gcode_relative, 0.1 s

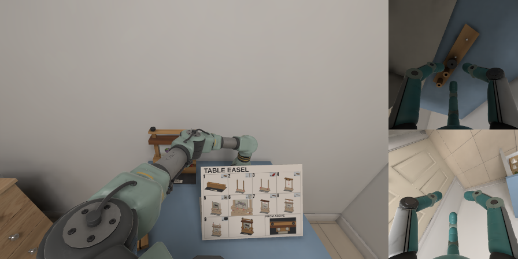R 475 -409 397, 43 -23 -87, 31 95 -10, 51, tips 0 -33 146, 29 16 147, -29 17 146. L 612 296 68, 0 0 -100, -29 96 0, 42, tips 0 29 146, 25 -15 147, -25 -14 146. Base. Head 48 31. Camera 87 66 694, 57 64 -51, 74 -67 0

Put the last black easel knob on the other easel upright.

T1 G91 G1 X0.0 Y0.0 Z0.0 A0.0 B0.0 C0.0 S50.4
T2 G91 G1 X0.2 Y0.1 Z-7.6 A0.0 B0.0 C0.8 S42.0
